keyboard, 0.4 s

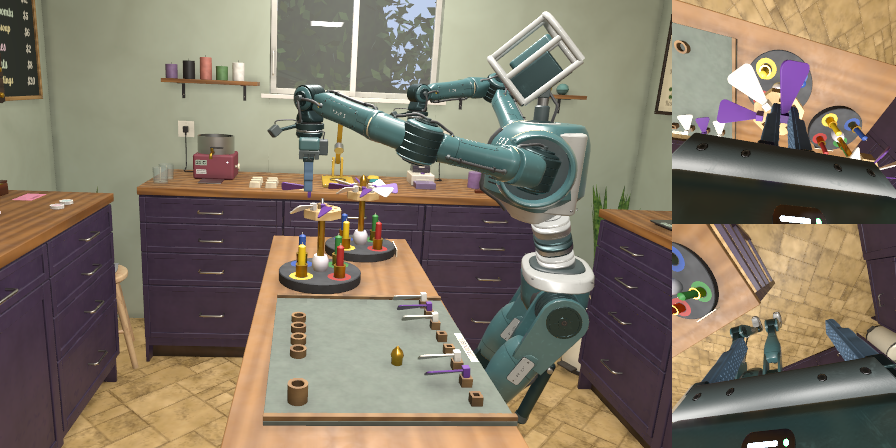R 269 228 1863, 0 100 0, 24 0 97, 110. L -58 244 1349, 0 100 3, -5 -3 100, 12. Base. Camera 1368, 1 24 97, 100 -4 0

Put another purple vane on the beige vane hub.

L> f5 x12
